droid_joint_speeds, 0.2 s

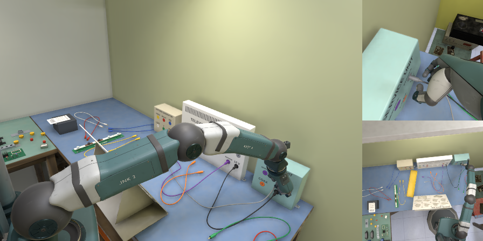R joints -1 67 46 44 90, 832 53 106, 30 61 -74, 25 -79 -56, 12, tips 18 28 107, 17 67 108, 6 43 73. Torso joints 623. Base. Camera 156 -439 720, 39 81 -43, 91 -41 5

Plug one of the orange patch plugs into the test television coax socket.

[0.05, -0.21, 0.30, -0.09, -0.02, 0.87, 0.000, 0.006, -0.001, 0.000, 0.000, 0.000, 0.000, 0.000, 0.000, 0.000, 0.000, 0.000, 0.00]
